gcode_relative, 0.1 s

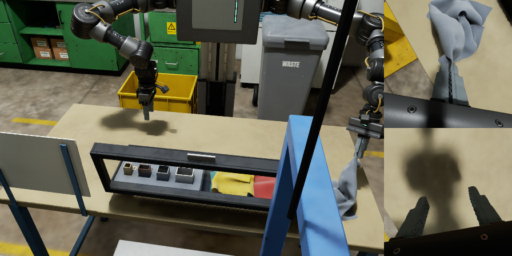R 374 -265 94, 5 -1 -100, 100 -2 5, 61. L 598 538 144, 39 -10 -91, -67 -71 -21, 2. Base. Camera 1513 84 884, -80 -11 -60, -14 99 0

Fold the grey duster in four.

T2 G91 G1 X-7.9 Y-4.3 Z13.2 A1.5 B0.9 C-1.1 S0.3
